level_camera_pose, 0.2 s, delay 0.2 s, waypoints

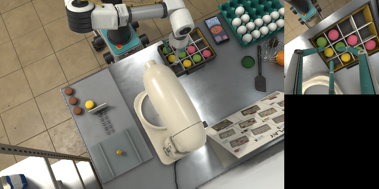R 125 1122 534, 0 100 3, 84 2 -54, 57, tips 0 -35 199, 28 16 198, -32 19 200. Base. Camera 1189, -3 96 28, 100 3 0
R531781384500600503584502446057t500500500i500500500m500500500 B500500500

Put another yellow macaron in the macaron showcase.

R530779393501596528584514448057i502502501m502499500
